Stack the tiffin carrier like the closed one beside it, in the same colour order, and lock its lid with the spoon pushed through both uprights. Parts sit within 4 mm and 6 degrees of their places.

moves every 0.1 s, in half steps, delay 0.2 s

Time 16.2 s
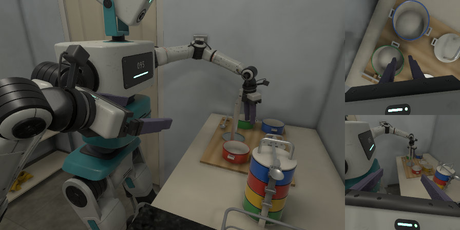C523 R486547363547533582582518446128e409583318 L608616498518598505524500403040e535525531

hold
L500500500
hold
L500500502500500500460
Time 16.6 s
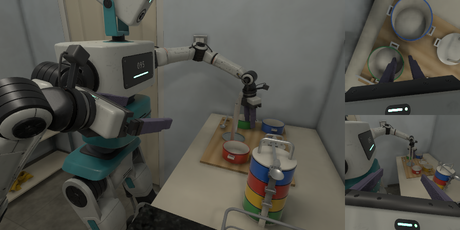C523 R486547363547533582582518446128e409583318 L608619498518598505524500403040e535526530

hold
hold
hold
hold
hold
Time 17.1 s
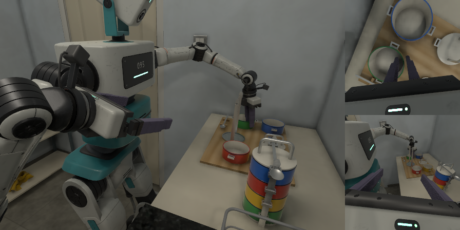C523 R486547363547533582582518446128e409583318 L608619498518598505524500403005e535526530

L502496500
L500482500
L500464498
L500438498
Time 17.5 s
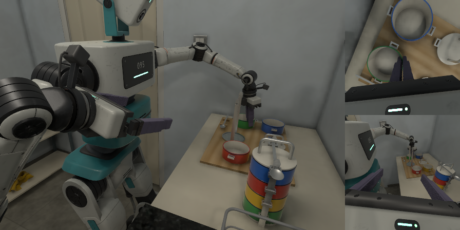C523 R486547363547533582582518446128e409583318 L608618498518598504524500403004e535526531

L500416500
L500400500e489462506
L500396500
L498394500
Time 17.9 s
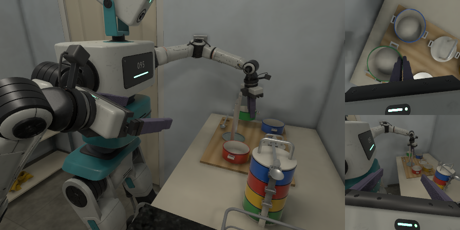C523 R486546363547533582582518446128e409583318 L608601498519598504524500403004e532520533

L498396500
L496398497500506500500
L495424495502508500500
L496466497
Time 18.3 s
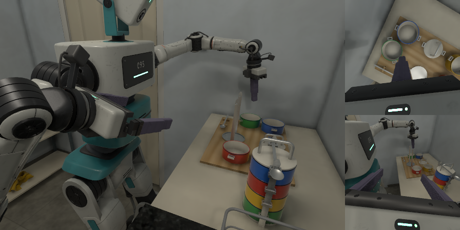C523 R486547363547533582582518446128e409583318 L608577498519598504522500402000e530513533

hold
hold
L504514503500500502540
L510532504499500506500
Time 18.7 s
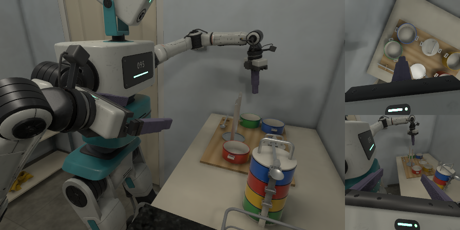C523 R486547363547533582582518446128e409583318 L607573498519598504520501402000e530512533

L519560507498502512500
L525580510498502514500
L527588511496502513500
L525586510496502513500
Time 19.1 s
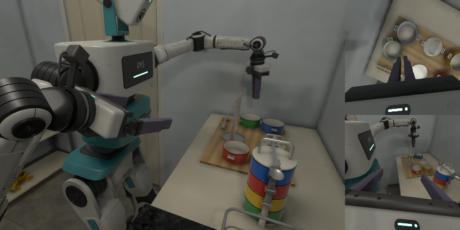C523 R486547363547533582582518446128e409583318 L611585499511599503519501402031e535516528

L519576507499502508500
L512564504499502504500
L506546503
L502532502
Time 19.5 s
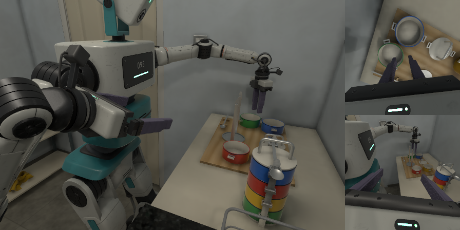C523 R486547363547533582582518446128e409583318 L615602501503600501518500402040e541524520

L500516500
L500504500
hold
hold
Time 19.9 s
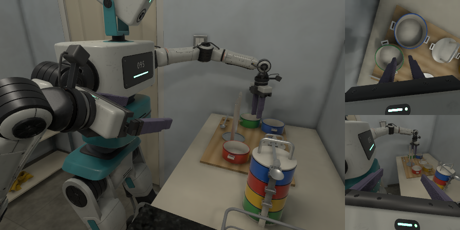C523 R486547363547533582582518446128e409583318 L615606501504600501518500402040e541526520

L502516500
L502532500
L502544500500498500500
L502546500
L502542500500500500500
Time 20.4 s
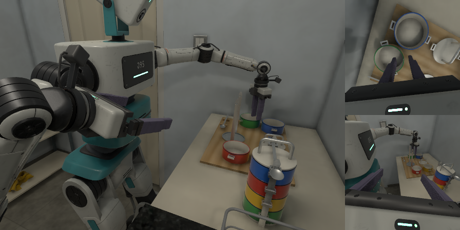C523 R486547363547533582582518446128e409583318 L616611501504600501518500402040e542529519

L500530500
L500514500
L500504502
hold
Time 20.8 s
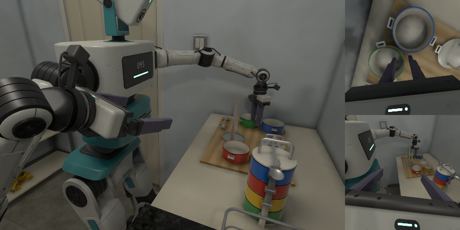C523 R486547363547533582582518446128e409583318 L616619501503600501518500402040e543532517

hold
L500500500500500500460
hold
hold
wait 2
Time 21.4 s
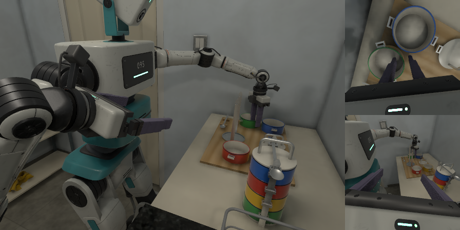C523 R486547363547533582582518446128e409583318 L616619501504600501518500402033e543532517

hold
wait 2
L500496500
L500484500
L500464500
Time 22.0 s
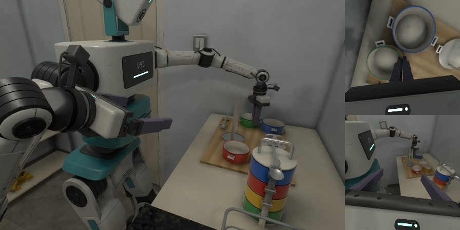C523 R486547363547533582582518446128e409583318 L616619501503600501518500402004e543532517

L499440496500498500500
L495418491500494500500e497458508
L492406488502492500500e493450507
L488400486502490500500e491452507
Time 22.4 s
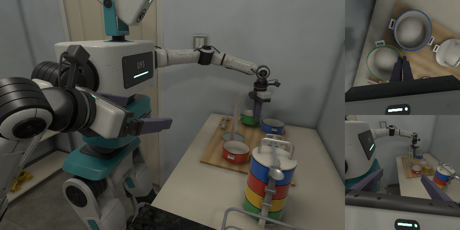C523 R486547363547533582582518446128e409583318 L616609501504600501520500402004e542526520

L489398484500488502500e489456502
L489398484500488502500e490458498
L489398484500488500500e492460497
L487400482500488500500e493458491
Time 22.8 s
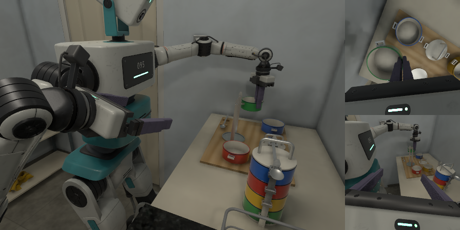C523 R486546363547533582582518446128e409583318 L613587497503600501528500404004e539516521

L484404477500484500500
L481412470502478500500
L474430463502474502500
L469452458500470502500
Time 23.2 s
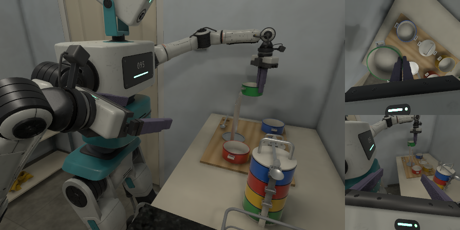C523 R486547363547533582582518446128e409583318 L610566493504600501539500408004e538507519

L469472456500466500500
L469484456500466500500
L467492456500468500500
L467496456500466500500
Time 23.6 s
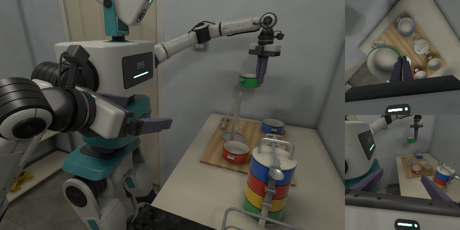C523 R486546363547533582582518446128e409583318 L603556484503600503560500420004e536503518

L469498456500466502500
L469500454500468502500
L469502456500468500500
L470506459500470500500
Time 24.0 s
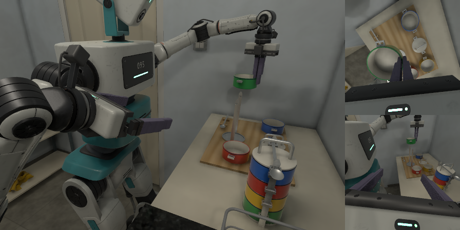C523 R486546363547533582582518446128e409583318 L596556474502600503578500437004e536501517

L480514472500480500500e499492496
L492520488500490502500
L496514497
hold
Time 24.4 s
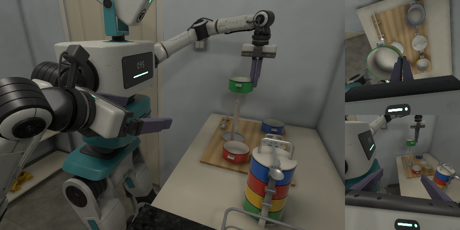C523 R486546363547533582582518446128e409583318 L591558467502600504588500453004e536500517

hold
L500498500500500500500
L500500500
L502510500500496500500
L502524498500494500500
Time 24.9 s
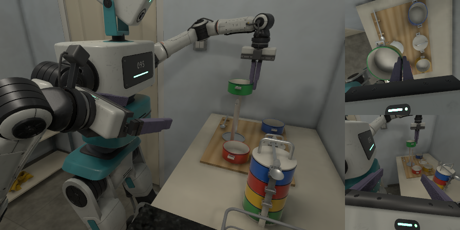C523 R486547363547533582582518446128e409583318 L590559467502600503589500454004e536500517

L502534498500494500500
L502536498500496500500
L500532500
L500526500
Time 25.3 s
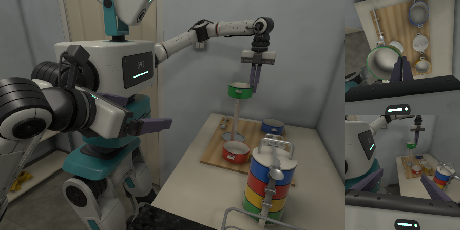C523 R486547363547533582582518446128e409583318 L591565466502600503590500457004e537502517

L500520500
L500518500
hold
hold
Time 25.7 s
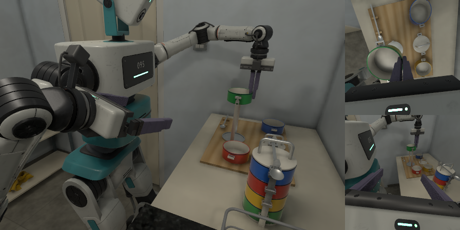C523 R486547363547533582582518446128e409583318 L591571466502600503590500457004e537504518

hold
hold
L500514500
L500532500
L500554500
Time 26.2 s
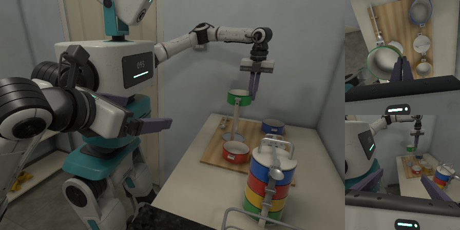C523 R486547363547533582582518446128e409583318 L591572466502600503590500457004e537505518

L498572500
L500580500
L500582500
L500582500500498500500e509524495
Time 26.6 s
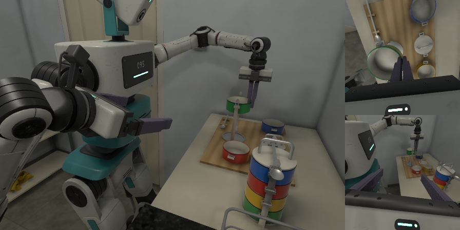C523 R486547363547533582582518446128e409583318 L591585466502600503590500457004e539511519

L498582500
L500578500
L500574500
L500560500
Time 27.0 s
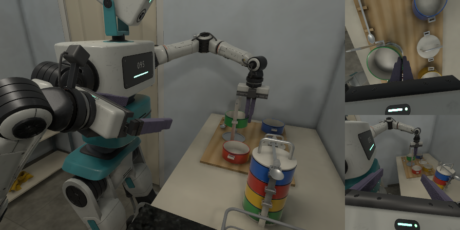C523 R486547363547533582582518446128e409583318 L591604466502600503591500458004e541517517

L500546500
L498532500
L498520500
L500510502
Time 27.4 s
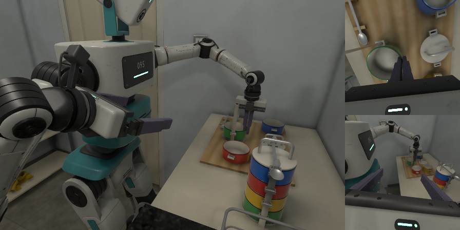C523 R486547363547533582582518446128e409583318 L591616466502600503591500458004e543522516

hold
L500500500
hold
L500500500500500500536
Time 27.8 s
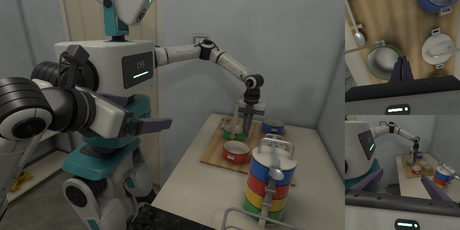C523 R486547363547533582582518446128e409583318 L591618466501600503591500458004e543522516

hold
hold
hold
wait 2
L500498500
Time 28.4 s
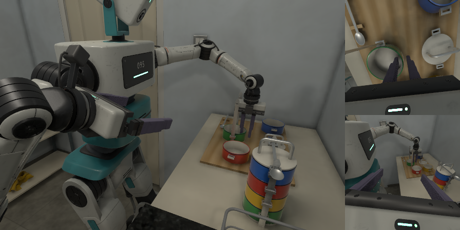C523 R486547363547533582582518446128e409583318 L591618466501600503591500458040e543522516

L500484500
L500464498
L507442495
L518430491
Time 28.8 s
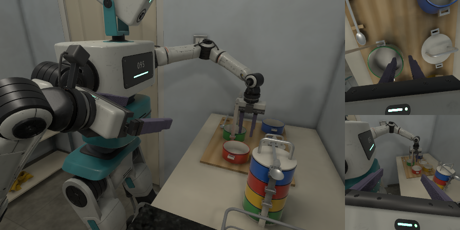C523 R486547363547533582582518446128e409583318 L591614466502600503591500458040e542521516

L546442477e513478460
L572462468502502498500
L570478459505510497500
L550486458505520495500
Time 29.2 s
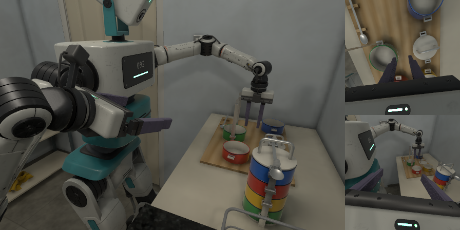C523 R486547363547533582582518446128e409583318 L600602462502600503591500458040e545517508

L525490460506526491500
L506494463508530489500
L493496466508532489500
L485498467508532489500
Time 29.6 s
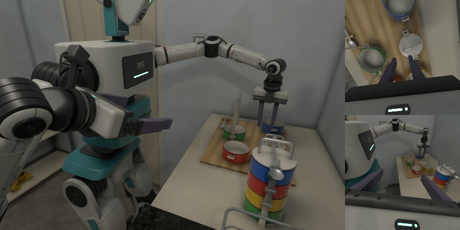C523 R486546363547533582582518446128e409583318 L607600453508599507581498442040e547517498

L481500468508532489500
L479500468508534491500
L479498470508534491500
L479500470508532491500
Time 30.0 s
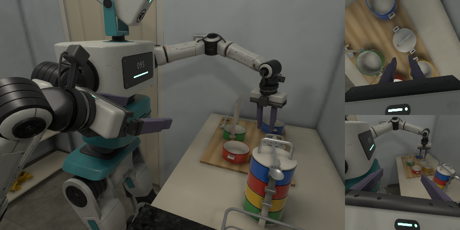C523 R486547363547533582582518446128e409583318 L603599446518598510564496423040e547514497

L481500470508532491500
L481500468508532491500
L481502468508532491500
L481506468508532491500e498486488
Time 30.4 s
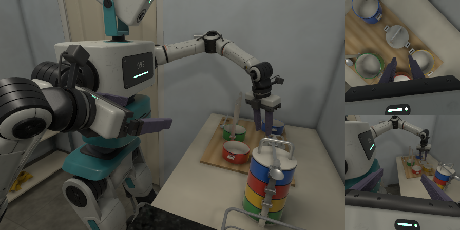C523 R486547363547533582582518446128e409583318 L598599439528596510542497409040e547512496

L488520474506528491500
L498532477505524493500
L504534488505516497500
L509528497
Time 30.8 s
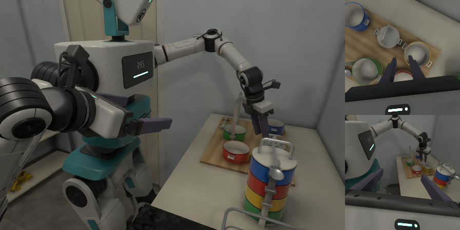C523 R486547363547533582582518446128e409583318 L596603433536593508521500402040e547511493

L506516501
hold
hold
L504514501
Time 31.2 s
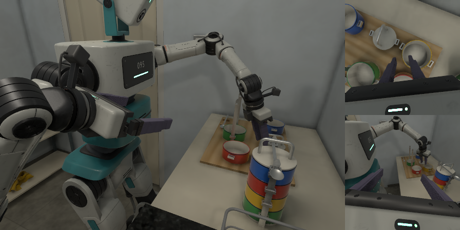C523 R486547363547533582582518446128e409583318 L597607433537593508519501402040e548513491

L512532502
L518544503
L520544503
L516536503498500498500
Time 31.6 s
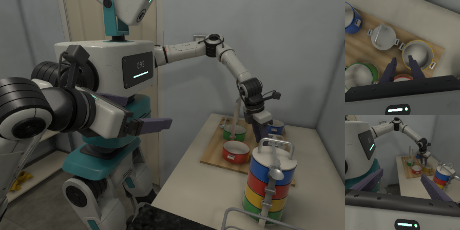C523 R486547363547533582582518446128e409583318 L599613433536593508519501402040e548517490

L510526502
L504514501
hold
hold
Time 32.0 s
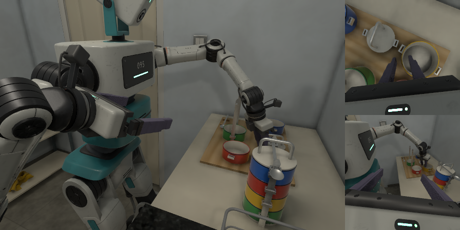C523 R486547363547533582582518446128e409583318 L601619433537593507519500402040e549521489

L500500500500500500460
hold
hold
hold
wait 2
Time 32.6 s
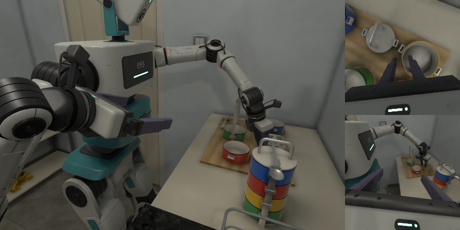C523 R486547363547533582582518446128e409583318 L601619433537593507519500402024e549521489

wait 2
L500496500
L500484500
L502466500
L499442506
